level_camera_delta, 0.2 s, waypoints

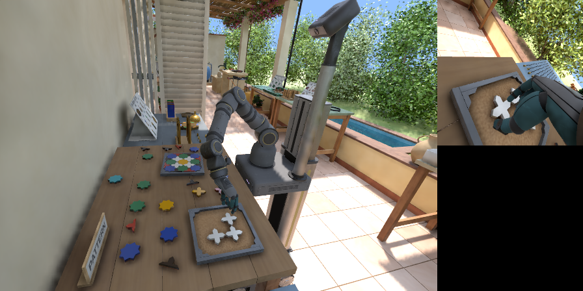R 68 505 547, 0 100 0, 59 0 -81, 24, tips 12 13 105, 12 65 105, 6 36 62. Base. Camera 561, 3 43 90, 100 -7 0

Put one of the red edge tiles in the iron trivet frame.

R490501541501523500499t500500500i500500500m500500500 B500500500
